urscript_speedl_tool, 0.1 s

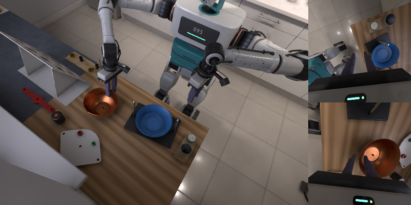R -169 778 549, -9 99 -14, -53 -17 -83, 34. L 237 650 455, 0 100 0, -69 0 -72, 34. Base. Camera 1647, 7 84 54, 100 -8 0

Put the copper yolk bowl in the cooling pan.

speedl(in_tool([0.000, 0.000, 0.000, 0.00, 0.00, 0.00]), a=5) # right
rq_move(254) # right
speedl(in_tool([0.000, 0.000, 0.000, 0.00, 0.00, 0.00]), a=5) # left
rq_move(188) # left
set_base([0.000, 0.000, 0.00])
